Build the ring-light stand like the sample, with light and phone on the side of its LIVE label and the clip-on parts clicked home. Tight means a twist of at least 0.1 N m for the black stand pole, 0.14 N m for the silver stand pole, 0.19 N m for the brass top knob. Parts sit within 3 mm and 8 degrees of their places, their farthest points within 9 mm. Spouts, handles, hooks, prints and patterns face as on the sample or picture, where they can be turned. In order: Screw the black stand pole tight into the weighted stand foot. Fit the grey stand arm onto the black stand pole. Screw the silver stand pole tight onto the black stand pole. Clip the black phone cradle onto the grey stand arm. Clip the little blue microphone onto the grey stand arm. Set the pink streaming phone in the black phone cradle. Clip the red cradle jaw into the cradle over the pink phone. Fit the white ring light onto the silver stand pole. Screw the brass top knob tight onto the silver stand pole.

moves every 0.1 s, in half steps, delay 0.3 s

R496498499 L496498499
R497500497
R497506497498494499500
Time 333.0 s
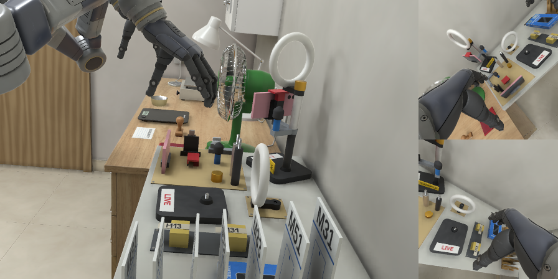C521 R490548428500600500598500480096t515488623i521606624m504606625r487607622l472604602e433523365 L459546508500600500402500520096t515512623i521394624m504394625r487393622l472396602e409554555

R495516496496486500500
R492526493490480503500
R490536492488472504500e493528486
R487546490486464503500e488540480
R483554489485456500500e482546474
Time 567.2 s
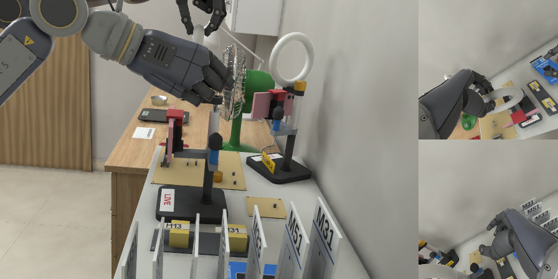C521 R505534397551550570581500441023t515520625i515573626m507544574r490540566l479539559e409568357 L497518439503600499400503494016t514469624i524438625m507438625r490457556l478458551e453499509

L497508501
L497506501
L497506501
L497506501
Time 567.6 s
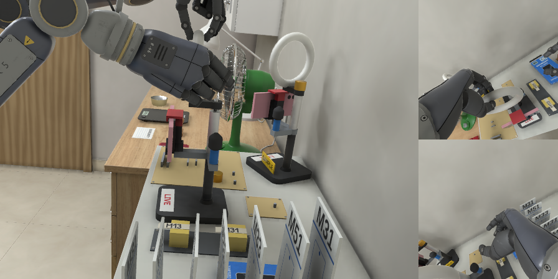C521 R505534397551550570581500441023t515520625i515573626m507544574r490540566l479539559e409568357 L497521439503600500400503495016t515469624i524438625m507438625r490457556l478458551e453499510

L497504501
L497502501
hold
hold
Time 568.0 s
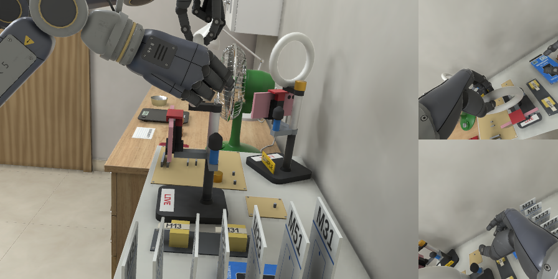C521 R504534397551550570581500441023t515520625i515573626m507544574r490540566l479539559e409568357 L497522439503600499400503494016t515469624i524438625m507438625r490457556l478458551e454500510

R494490509499500497500i500501500
R488478519496500494500 L498502499
R475472542491500490500
R463472565488500487500
R457480580489500485500
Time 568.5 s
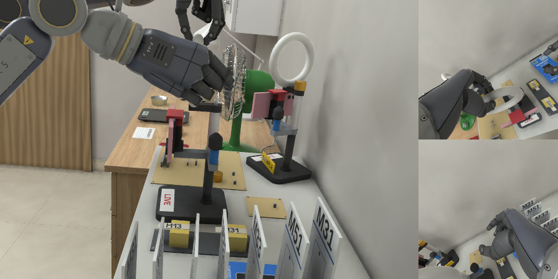C521 R504532398552550569581499441024t515520625i515574626m507544574r490540566l479539559e410568357 L497522439503600499400503494016t515469624i524438625m507438625r490457556l478458551e454500510

R457490582489500485500 Lt503485495
R470504565490498487500e498512521
R488518547493498491500e492514514
R505522532496500494500
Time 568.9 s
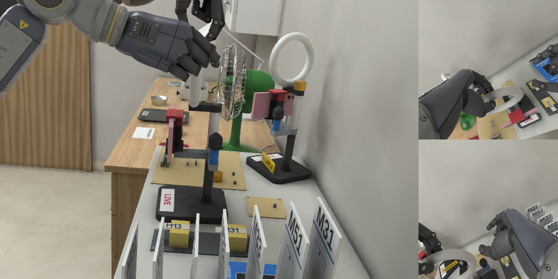C521 R496527412557550565580486441024t515520625i515574626m507544574r490540566l479539559e412569363 L497522439503600499400503494016t515469624i524438625m507438625r490457556l478458551e454500510

R513518522
R511512515
R507506509
R502502505
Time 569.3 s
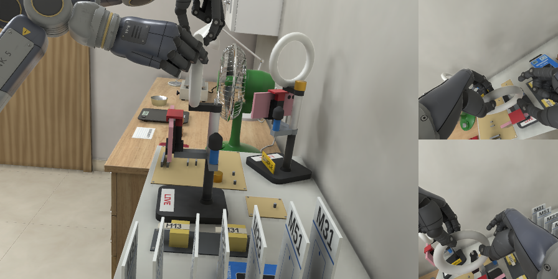C521 R495531422560550563579478443024t515520625i515574626m507544574r490540566l479539559e411572366 L497522439503600499400503494016t516469624i524438625m507438625r490457556l478458551e454500510

R500500500
hold
Rt500506500i500494500
hold
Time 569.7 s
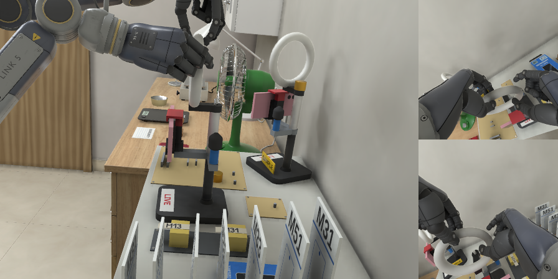C521 R497532424560550563579478443024t515520625i515574626m507544574r490540566l479539559e411572367 L497522439503600499400503494016t516469624i524438625m507438625r490457556l478458551e454500510

Rt500506500i500493500
Rt500505500i500493500
Rt500505500i500493500
Rt500505500i501493500
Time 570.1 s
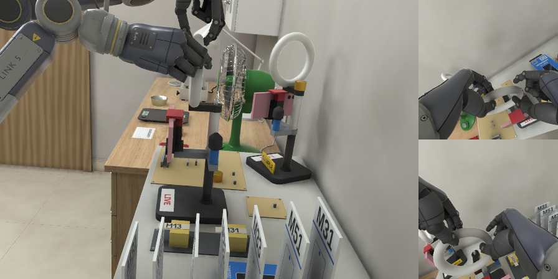C521 R497532424560550563579478443015t515526625i515568626m507544574r490540566l479539559e411572367 L497522439503600499400503494016t516469624i524438625m507438625r490457556l478458551e454500510

Rt500505500i501493500
Rt501504498i501495498
Rt501509497i502491496m500500498r500500498l500500498
Rt501513496i502487495m500500497r500500497l501500497
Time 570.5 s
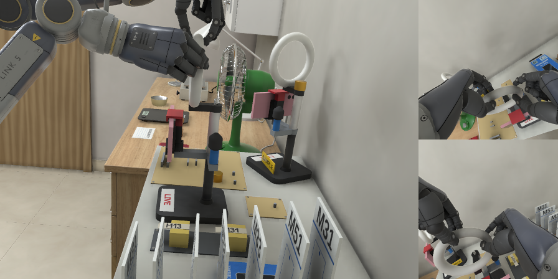C521 R497532423560550563579478443009t515530625i515562627m507544574r490540566l479539559e411572367 L497522439503600499400503494016t516469624i524438625m507438625r490457556l478458551e454500510

Rm500500497r500500497
Rm500500497r500500497l501501497
Rm500500497r500500497
Rm500500497r500500497l500500498
